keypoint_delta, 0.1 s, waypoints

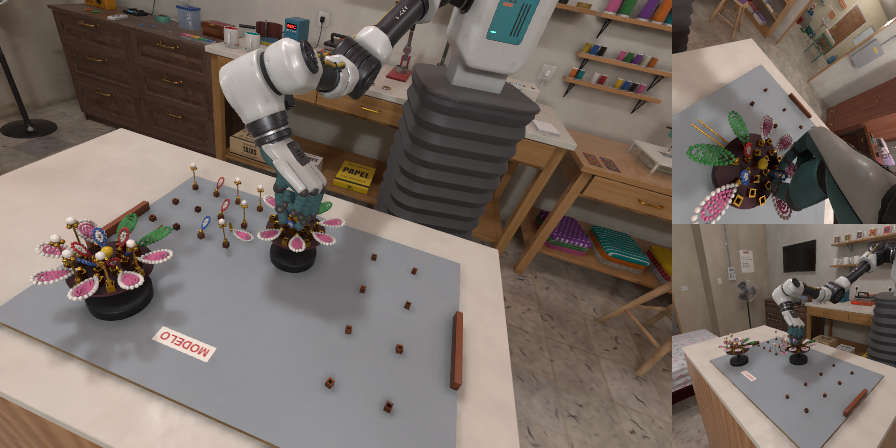R -15 356 463, -11 98 -15, 95 6 -31, 6, tips 16 31 124, 16 59 125, 7 44 70, -10 41 63, -22 40 57. Base. Camera 475, 10 60 79, 99 -16 0

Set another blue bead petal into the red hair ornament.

R498500501500500501508499498t500497500i500503500m500500500r500500501l500500500 B500500500
